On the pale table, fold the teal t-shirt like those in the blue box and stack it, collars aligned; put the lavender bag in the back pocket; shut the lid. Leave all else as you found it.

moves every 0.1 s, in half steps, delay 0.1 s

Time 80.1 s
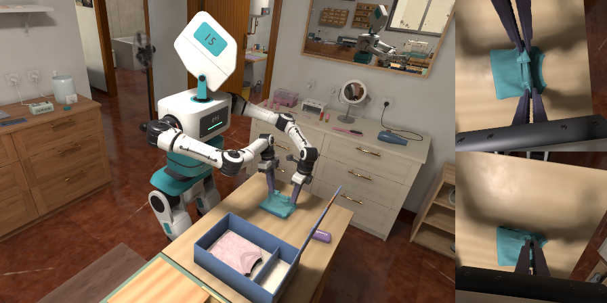C530 R570716534522596481559502580007e513646484 L593717517491600502559503581007e584647589

R498504490496502503500 L499504488497500501500
R499504493 L500504491
R499504493 L499504493
L500502496499500502500
hold
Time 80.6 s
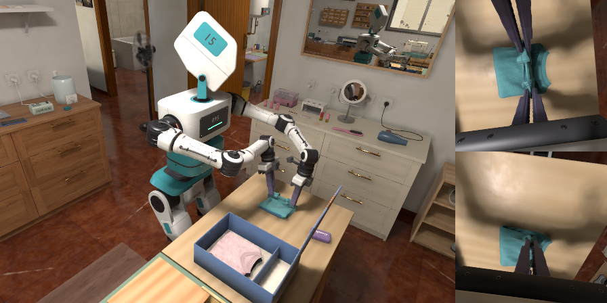C530 R570717531521596479560504580007e513646484 L592718514490600501559505581007e584647587

hold
hold
hold
R500500500499500502528 L500500500500500500528
hold
hold
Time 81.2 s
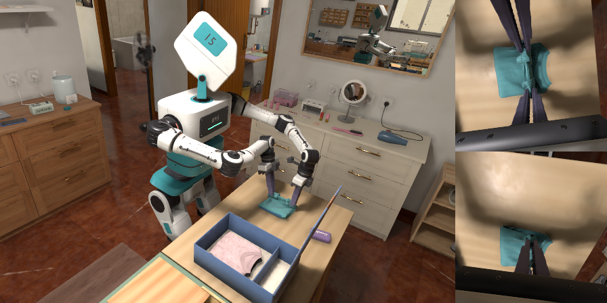C530 R570717531520596479560505580007e513646484 L592718515490599501559506581007e584647587

hold
hold
hold
hold
hold
R503498504501500498500 L503498504501500498500
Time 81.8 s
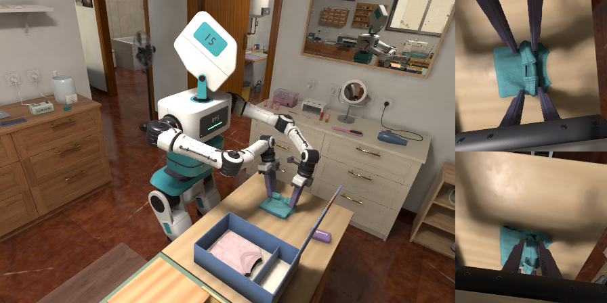C530 R570717531520596479560505580035e513646484 L592718514490599501559506581035e584647587

R507494508504498497500 L506494510504500497500
R509492513504498496500 L510492512504500496500
R508490511504498496500 L510490512504500496500
R506486510504498497500 L506486510504500497500
R503480504 L503480504503500499500
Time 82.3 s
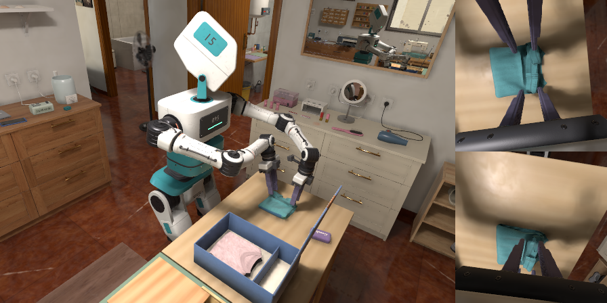C530 R572714534524596482559500581035e513645484 L594715517493600504559501581035e584645588

R498476499500500500503 L498474499502500501503
R497470496 L496470498
R498472495500500500506 L497470496500500500506
R496480494 L497476496
R495486493 L495484493
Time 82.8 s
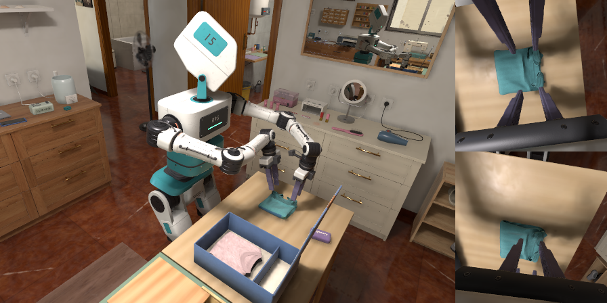C530 R571708533524596483559500581041e513642483 L594708517493600505559500581041e585643587

R494490490 L492490489
R491492487503500499505 L491492487501500498504
R487494485 L487492485
R485494481501500498500 L485494481503500499503
R483496480501500498500 L483496480503500499500
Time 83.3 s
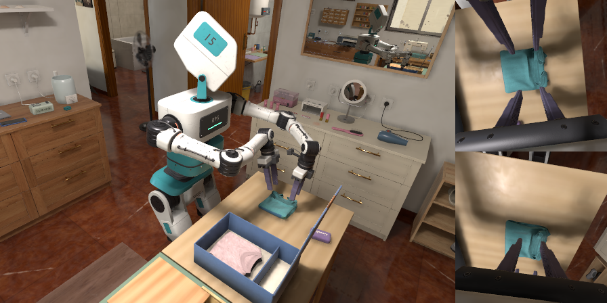C530 R568705529525596484559498581046e511641476 L591705513494600506559499581048e584641583

R482496478503500499504 L482496478503500499500
R481496475503498499500 L481496475504500497500
R479498474503498499500 L479496474502500496504
R479498474503500499500 L479498474501502498500
R479498476503500499504 L479498474503502499500
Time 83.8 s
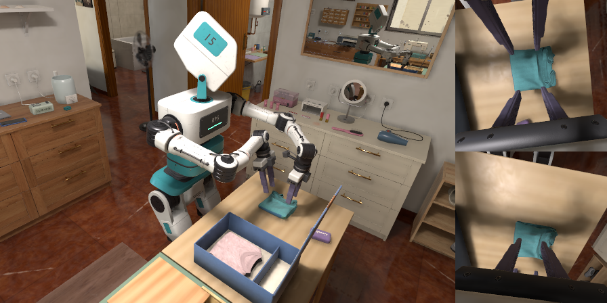C530 R563704523526596486558496582050e508641469 L586704507495600508559496581052e582641577

R480500477 L479498476504500497500e488490470
R482500478501500498500 L480498477502500496503
R483500480503498499500 L483500480501500498500
R487500485 L489500486
R495500493500500500500
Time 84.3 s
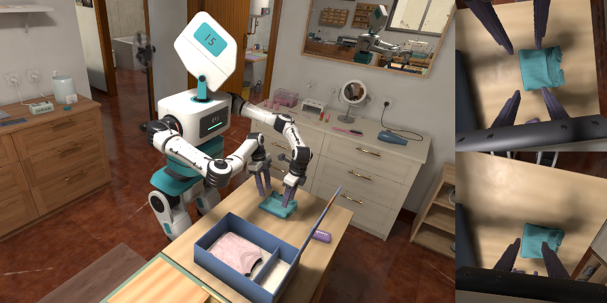C530 R558704517528595489557493582054e501642459 L580704500497599510559493580055e578639568

hold
L500500500
hold
R498504499502500501500 L498506499502500501497
R498512499504500502500 L498512499505500503497
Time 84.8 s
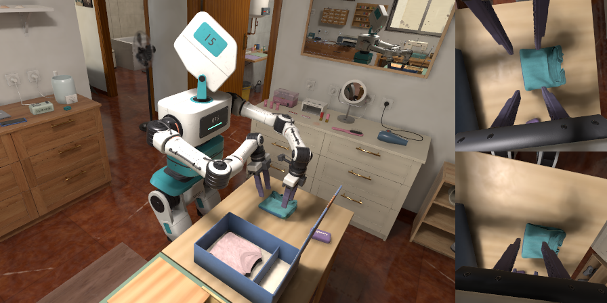C530 R558704517528595489557493582054e501642459 L580705500497599511559493580055e578640568

R499520497505500503497 L498520499507500504500
R499524497507502504500 L496524498507498504500
R496526498507502504500 L496524498509498504496
R496526498508500502495 L497524496509498504500
R497526496508500502495 L497526496507500504500
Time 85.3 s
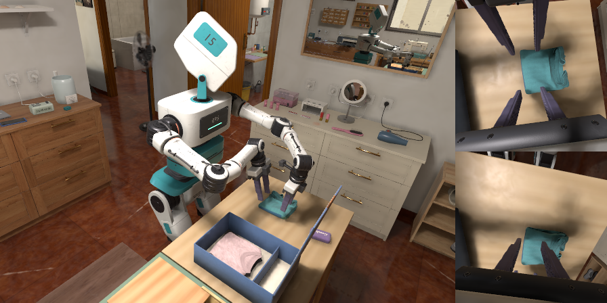C530 R557710516525597494558490581048e499646458 L580710499493598518559490580048e575641563

R497524496507500504500 L496524498507500504500
R498522499507500504500 L498522499507498504496
R498522499505500503500 L498520499507498504500
R499516497504500502500 L498516499505500503500
R498512499 L498512499
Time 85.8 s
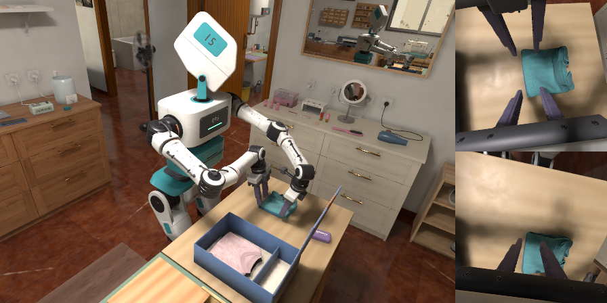C530 R556717515522597501558486580046e496650455 L579717499488596525559486580044e568644555

R499510502500500500497 L500510500
R500512500500500500497 L501512498
R500512500 L501514498
R500514500500500500497 L500514500
R500514500 L500514500
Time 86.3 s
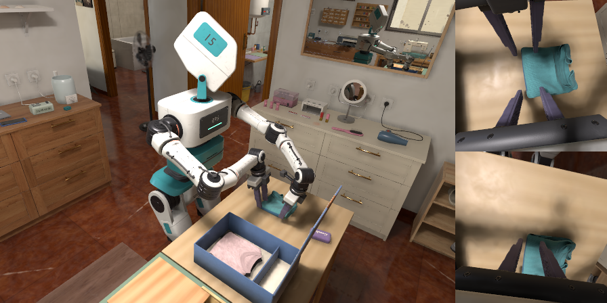C530 R556720515522598501558486580043e495652456 L579720499489596525559486580044e567646554

R500514500 L500514500
R500514500 L500514500
R500516500 L500516500
R500514500 L500516500
R500512500 L500514500
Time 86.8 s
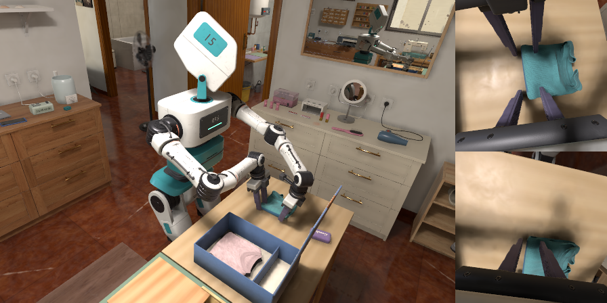C530 R556724515522598501558486580043e495654456 L579724499489596525559486580044e566648554

R500512500 L500510500
R500512500 L500510500
R500508500 L501508498
hold
hold
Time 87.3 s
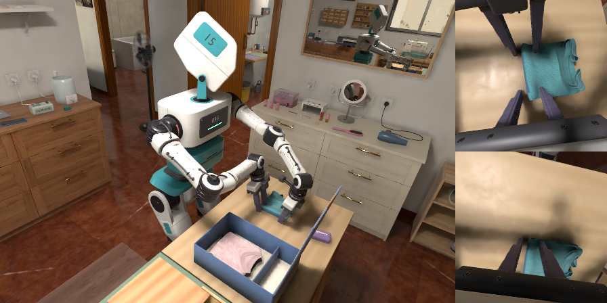C530 R556726515522597501558486580043e495655456 L579726499489596525559486580044e565649553

hold
R500502500 L500504500
R500504500500500500497 L500504500500500500497
R502504501 L501504503
R501504503
R503504504 L503504504499498502494
R504504504 L503504504499500502493
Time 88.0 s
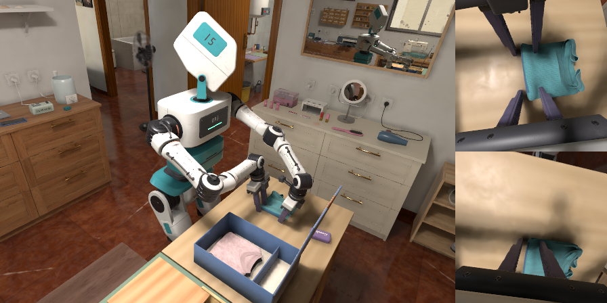C530 R556727516522597501558486580040e495655457 L579726499489596525559486580039e565649553

R503504504500500500494
R504502504502500501491 L502504501499500502497
L501504503
R502502501500500500496 L501504503500500500496
R503502504 L503504504
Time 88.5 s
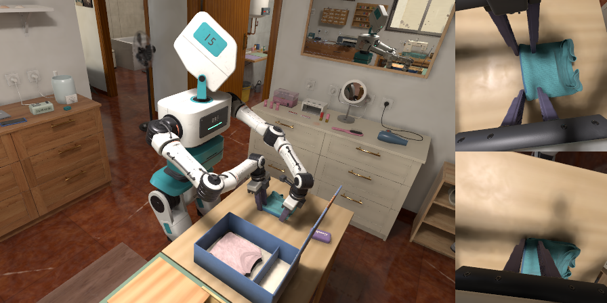C530 R557726517522598501558486580028e495655457 L580726500489596525559486580029e566649554

R501504503500500500497 L502506501497500501496
R504504502 L503506504
R504504502499500502496 L501504503499500502496
R503502504 L501506503
R501504503500500500496 L502506501500500500496
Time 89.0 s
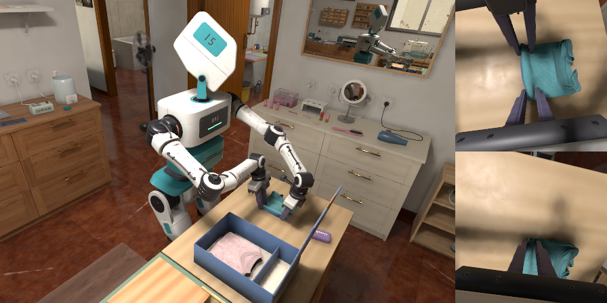C530 R558726517522598501558486580022e496655458 L580726501489596525559486580022e567649555

R501504503 L503506504
R502504501500500500497 L503506504499500502495
R503504504
R503504504499500502495 L503506504500498500495
hold
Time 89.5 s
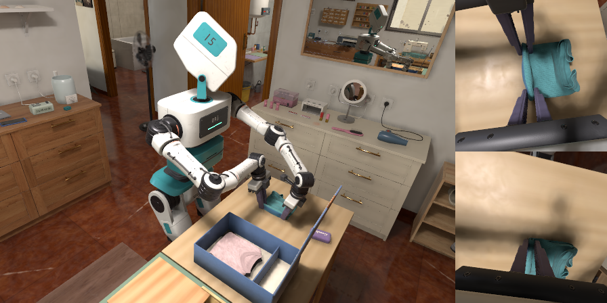C530 R558726518523597501558486580014e497655459 L581726501488596525559486580014e567649555

R504504502500500500493 L504506504500500500493
R503504504500500500493 L504506504500500500493
R503504504500500500495 L504506504500500500495
R503504504502500501495 L504508504500500500495
hold
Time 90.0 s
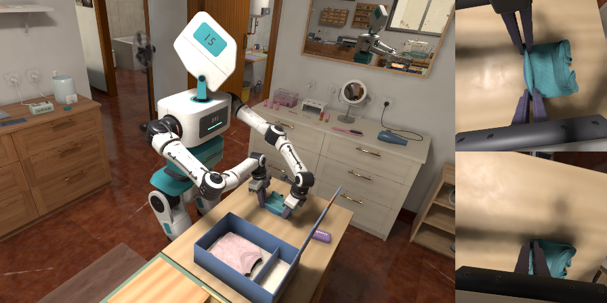C530 R559726519523597501558486580008e497656459 L581726502489596525558486580008e568649556

hold
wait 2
R500498500499500502500 L503500504499500502500
R502492501 L503494504
R501486503 L503488504
R502482501497500501500 L501482503497500501500
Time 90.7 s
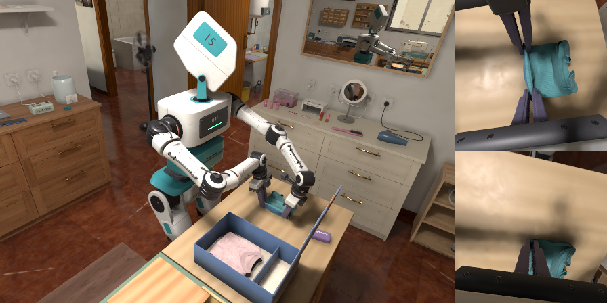C530 R559725519522598501558486580008e497655460 L581725502488596525559487580008e568649557

R502476501 L502478501e513484511
R501474503497500501500 L502474501
R500472500 L500470500499500502500
R500470500499500502500 L502468501496500503500
R502466501498500504500 L502468501
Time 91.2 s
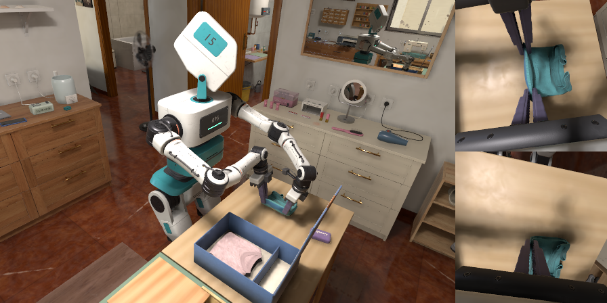C530 R559719519521598499559488580008e499652460 L582719503487596523559488580008e571645559

R502464501496500503500 L499466502499500502500
R500464500496500503500 L500462500498500504500
R500462500496498503500 L500462500496500503500
R500460500496498503500 L500462500496500503500
R500458500496500503500 L500458500496500503500
